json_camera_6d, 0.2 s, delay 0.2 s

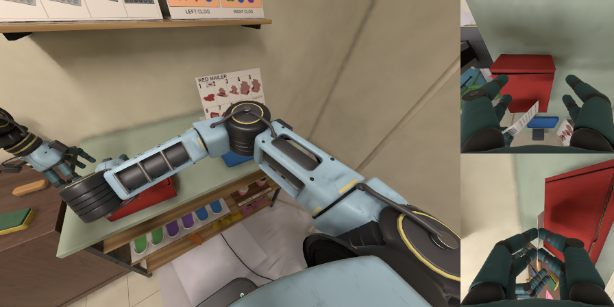R -323 46 466, -40 -12 91, 24 94 23, 0, tips 19 -4 130, 19 7 130, -19 6 130, -19 -6 130. L -469 63 493, 26 58 77, -46 -63 63, 87, tips 19 51 131, 19 -52 131, -19 -51 131, -19 51 131. Base. Head -29 45. Camera 548, 2 -72 -70
{"right": {"position": [-0.323, 0.046, 0.466], "rotation": [0.883, -0.309, 0.352, 0.238, 0.943, 0.231], "gripper": 0.000, "thumb": [0.019, -0.004, 0.130], "index": [0.019, 0.007, 0.130], "middle": [-0.019, 0.006, 0.130], "ring": [-0.019, -0.006, 0.130]}, "left": {"position": [-0.469, 0.063, 0.493], "rotation": [-0.849, 0.519, -0.104, -0.460, -0.627, 0.629], "gripper": 0.087, "thumb": [0.019, 0.051, 0.131], "index": [0.019, -0.052, 0.131], "middle": [-0.019, -0.051, 0.131], "ring": [-0.019, 0.051, 0.131]}, "base": [0.000, 0.000, 0.000], "head": [-0.506, 0.777]}

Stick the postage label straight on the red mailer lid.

{"right": {"position": [-0.333, 0.054, 0.494], "rotation": [0.893, -0.296, 0.340, 0.228, 0.947, 0.225], "gripper": 0.000, "thumb": [0.019, 0.007, 0.124], "index": [0.019, -0.010, 0.121], "middle": [-0.019, -0.010, 0.121], "ring": [-0.019, 0.010, 0.121]}, "left": {"position": [-0.473, 0.060, 0.500], "rotation": [-0.849, 0.519, -0.104, -0.460, -0.627, 0.629], "gripper": 0.074, "thumb": [0.019, 0.044, 0.131], "index": [0.019, -0.045, 0.131], "middle": [-0.019, -0.043, 0.130], "ring": [-0.019, 0.043, 0.131]}, "base": [0.000, 0.000, 0.000], "head": [-0.503, 0.779]}
